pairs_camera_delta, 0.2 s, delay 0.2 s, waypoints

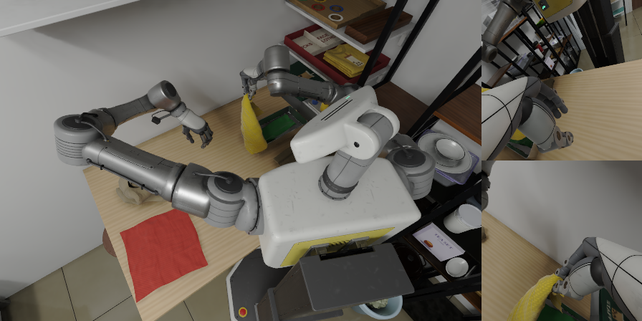R 31 -254 982, -2 56 83, -58 -68 45, 0, tips 17 42 135, 25 54 136, 6 52 136, -11 51 131. L -173 -73 1018, -2 56 83, -95 -27 16, 34, tips 14 -25 134, 25 -76 136, 7 -75 136, -12 -77 132. Base. Camera 1087, 2 -56 -83

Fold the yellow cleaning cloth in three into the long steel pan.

R: position x=+0 y=+0 z=+0 rotation rx=+0.2 ry=+0.0 rz=+0.0 thumb thumb_x=+2 thumb_y=+20 thumb_z=-7 index index_x=-3 index_y=-11 index_z=-4 middle middle_x=+0 middle_y=-5 middle_z=-3 ring ring_x=+0 ring_y=+0 ring_z=+0 | L: grip=+1 thumb thumb_x=+0 thumb_y=-1 thumb_z=+0 index index_x=+0 index_y=+0 index_z=+0 middle middle_x=+0 middle_y=+0 middle_z=+0 ring ring_x=+0 ring_y=+0 ring_z=+0 | base forward=+0 left=+0 turn_left=+0.0
